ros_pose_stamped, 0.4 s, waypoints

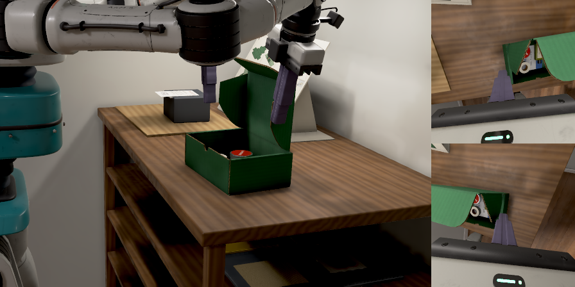R 536 -184 163, -2 27 -96, 8 -96 -27, 0. L 489 88 146, 1 -16 -99, 11 -98 16, 0. Base. Camera 22 -1213 430, 34 90 -27, 94 -34 3
right_pose: {position: {x: 0.5359, y: -0.1837, z: 0.1628}, orientation: {x: -0.989, y: -0.044, z: 0.005, w: 0.139}}
right_gripper: {position: 0.0000}
left_pose: {position: {x: 0.4893, y: 0.0879, z: 0.1459}, orientation: {x: 0.995, y: 0.053, z: 0.001, w: 0.082}}
left_gripper: {position: 0.0000}
base: {forward: 0.0000, left: 0.0000, turn_left: 0.000}

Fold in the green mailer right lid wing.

right_pose: {position: {x: 0.5769, y: -0.1851, z: 0.1899}, orientation: {x: -0.995, y: -0.015, z: 0.007, w: 0.103}}
left_pose: {position: {x: 0.5509, y: 0.0910, z: 0.1904}, orientation: {x: 0.992, y: 0.077, z: -0.003, w: 0.099}}
